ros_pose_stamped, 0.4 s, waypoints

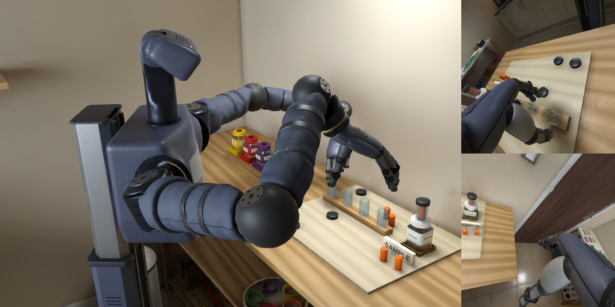R 487 -149 389, 0 0 -100, 100 0 0, 96, tips 15 -12 123, 21 106 124, 4 106 125, -13 107 122, -28 104 102. L 496 464 113, 0 0 -100, 18 98 0, 64, tips 15 -7 125, 24 -86 125, 6 -86 125, -10 -40 66, -21 -39 59. Base. Camera 323 -1098 857, -10 92 -39, 99 9 -5
right_pose: {position: {x: 0.4866, y: -0.1489, z: 0.3891}, orientation: {x: -0.707, y: -0.707, z: 0.000, w: 0.000}}
right_gripper: {position: 0.0960}
right_thumb: {thumb_x: 0.0149, thumb_y: -0.0120, thumb_z: 0.1231}
right_index: {index_x: 0.0211, index_y: 0.1056, index_z: 0.1242}
right_middle: {middle_x: 0.0040, middle_y: 0.1063, middle_z: 0.1253}
right_ring: {ring_x: -0.0125, ring_y: 0.1067, ring_z: 0.1216}
right_little: {little_x: -0.0281, little_y: 0.1044, little_z: 0.1022}
left_pose: {position: {x: 0.4962, y: 0.4644, z: 0.1130}, orientation: {x: -0.093, y: -0.996, z: -0.001, w: 0.001}}
left_gripper: {position: 0.0640}
left_thumb: {thumb_x: 0.0154, thumb_y: -0.0073, thumb_z: 0.1246}
left_index: {index_x: 0.0238, index_y: -0.0863, index_z: 0.1251}
left_middle: {middle_x: 0.0064, middle_y: -0.0863, middle_z: 0.1253}
left_ring: {ring_x: -0.0097, ring_y: -0.0403, ring_z: 0.0660}
left_little: {little_x: -0.0210, little_y: -0.0387, little_z: 0.0592}
base: {forward: 0.0000, left: 0.0000, turn_left: 0.000}

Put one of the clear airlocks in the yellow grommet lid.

right_pose: {position: {x: 0.4864, y: -0.1486, z: 0.3892}, orientation: {x: -0.707, y: -0.707, z: 0.000, w: 0.000}}
left_pose: {position: {x: 0.4959, y: 0.4671, z: 0.0880}, orientation: {x: -0.092, y: -0.996, z: -0.001, w: 0.001}}
left_gripper: {position: 0.0534}
left_thumb: {thumb_x: 0.0154, thumb_y: -0.0113, thumb_z: 0.1246}
left_index: {index_x: 0.0238, index_y: -0.0792, index_z: 0.1251}
left_middle: {middle_x: 0.0064, middle_y: -0.0813, middle_z: 0.1253}
left_ring: {ring_x: -0.0098, ring_y: -0.0404, ring_z: 0.0661}
left_little: {little_x: -0.0207, little_y: -0.0387, little_z: 0.0592}
